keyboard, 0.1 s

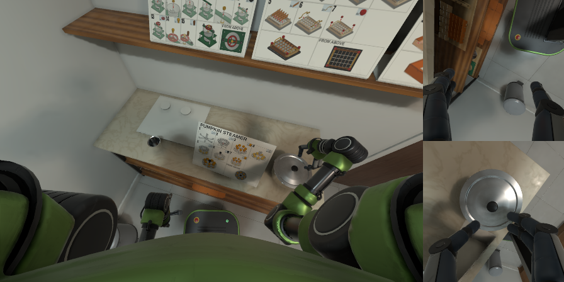R 459 698 288, 2 100 -6, 31 -6 -95, 46, tips 0 -32 146, 12 31 147, -12 31 147. L -228 869 80, -8 96 28, 4 28 -96, 126, tips 0 75 145, 12 -74 147, -12 -74 147. Base. Camera 1745, 0 87 50, 100 0 0

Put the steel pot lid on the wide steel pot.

esc
